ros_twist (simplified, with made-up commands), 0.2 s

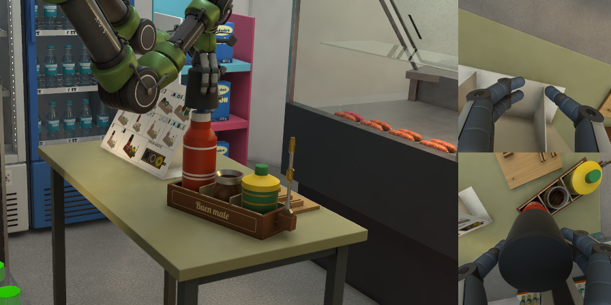R 417 234 333, 0 0 -100, 22 -98 0, 73, tips 0 -45 145, 12 45 147, -12 45 146. L 476 683 175, 0 0 -100, 61 -80 0, 29, tips 0 24 146, 12 -22 146, -12 -23 147. Base. Camera 250 -1530 666, 13 95 -28, 99 -12 5

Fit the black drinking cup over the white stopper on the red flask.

right_twist: {linear: {x: -0.004, y: 0.000, z: -0.068}, angular: {x: 0.00, y: 0.00, z: 0.00}}
right_gripper: {position: 0.058}
right_thumb: {thumb_x: 0.000, thumb_y: 0.000, thumb_z: 0.000}
right_index: {index_x: 0.000, index_y: 0.000, index_z: 0.000}
right_middle: {middle_x: 0.000, middle_y: 0.000, middle_z: 0.000}
left_twist: {linear: {x: 0.000, y: 0.000, z: 0.000}, angular: {x: 0.00, y: 0.00, z: 0.00}}
left_gripper: {position: 0.030}
left_thumb: {thumb_x: 0.000, thumb_y: 0.000, thumb_z: 0.000}
left_index: {index_x: 0.000, index_y: 0.000, index_z: 0.000}
left_middle: {middle_x: 0.000, middle_y: 0.000, middle_z: 0.000}
cmd_vel: {linear: {x: 0.000, y: 0.000}, angular: {z: 0.00}}
